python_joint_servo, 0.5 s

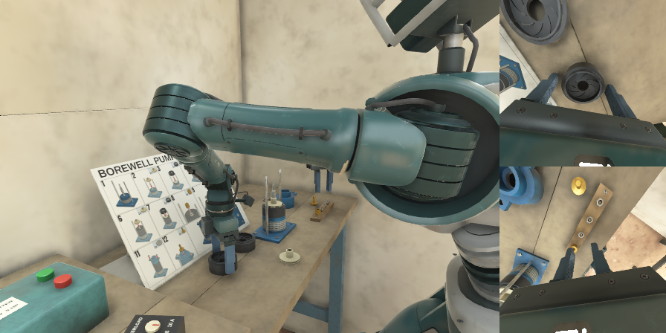R joints 80 81 -86 123 -95 86 -92, 355 -347 100, 1 -2 -100, -71 -71 1, 31. L joints 100 22 -124 94 -82 60 -56, 463 95 24, 1 0 -100, -83 56 0, 88. Torso joints 325. Base. Camera 37 639 410, 52 -83 -22, -85 -52 -3
right.servo_j([1.405, 1.406, -1.505, 2.147, -1.664, 1.508, -1.609])
right.gripper.move(0.031)
left.servo_j([1.748, 0.376, -2.160, 1.639, -1.426, 1.043, -0.984])
left.gripper.move(0.088)
torso.move(0.325)
base.move(0.000, 0.000, 0.000)

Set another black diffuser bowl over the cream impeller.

left.servo_j([1.747, 0.377, -2.160, 1.638, -1.427, 1.042, -0.985])
left.gripper.move(0.048)
